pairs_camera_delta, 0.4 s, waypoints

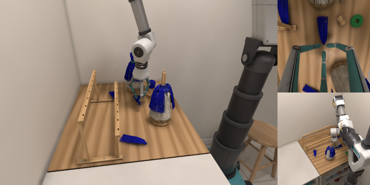R 6 30 883, -3 77 64, 92 28 -28, 22, tips 0 -17 200, 15 9 199, -15 9 200. Base. Camera 518, 1 -87 -49

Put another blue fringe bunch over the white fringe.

position x=+1 y=+8 z=+9 rotation rx=-0.7 ry=-3.1 rz=-1.8 index index_x=+0 index_y=+0 index_z=+0 middle middle_x=+1 middle_y=-1 middle_z=-1 | base forward=+0 left=+0 turn_left=+0.0
